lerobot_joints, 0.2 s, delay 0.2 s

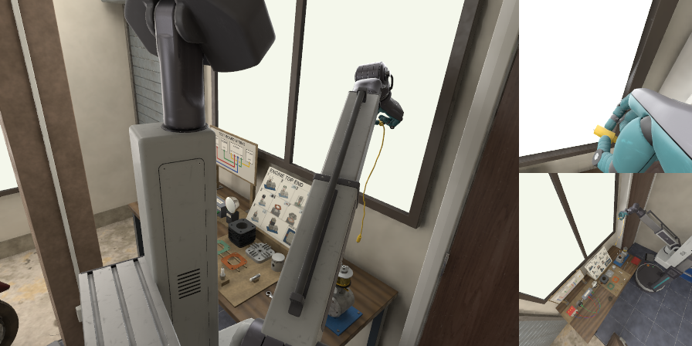R joints -36 125 241 -17 -83 62, 671 406 1454, 18 44 -88, 93 -37 0, 0, tips 17 36 103, 19 59 104, 7 32 70, -8 29 64, -17 31 57. Torso joints 706. Base. Camera -192 -295 1729, 47 79 -40, 87 -50 4
{"j1.pos": -35.6, "j2.pos": 125.2, "j3.pos": 241.3, "j4.pos": -17.5, "j5.pos": -82.9, "j6.pos": 62.4, "grip.pos": 0, "thumb_x.pos": 17.5, "thumb_y.pos": 36.4, "thumb_z.pos": 103.3, "index_x.pos": 18.8, "index_y.pos": 58.9, "index_z.pos": 104.0, "middle_x.pos": 6.8, "middle_y.pos": 32.1, "middle_z.pos": 70.0, "ring_x.pos": -8.0, "ring_y.pos": 28.5, "ring_z.pos": 64.3, "little_x.pos": -17.0, "little_y.pos": 31.0, "little_z.pos": 56.7, "t1.pos": 706.4, "forward.pos": 0.0, "left.pos": 0.0, "turn_left.pos": 0.0}

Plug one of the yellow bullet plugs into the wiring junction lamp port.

{"j1.pos": -37.6, "j2.pos": 129.2, "j3.pos": 242.4, "j4.pos": -31.3, "j5.pos": -93.6, "j6.pos": 76.2, "grip.pos": 1, "thumb_x.pos": 19.4, "thumb_y.pos": 47.9, "thumb_z.pos": 96.3, "index_x.pos": 21.7, "index_y.pos": 46.1, "index_z.pos": 96.1, "middle_x.pos": 6.8, "middle_y.pos": 32.1, "middle_z.pos": 69.9, "ring_x.pos": -8.6, "ring_y.pos": 28.7, "ring_z.pos": 63.0, "little_x.pos": -16.0, "little_y.pos": 31.0, "little_z.pos": 57.2, "t1.pos": 706.4, "forward.pos": 0.1, "left.pos": -0.2, "turn_left.pos": 0.0}
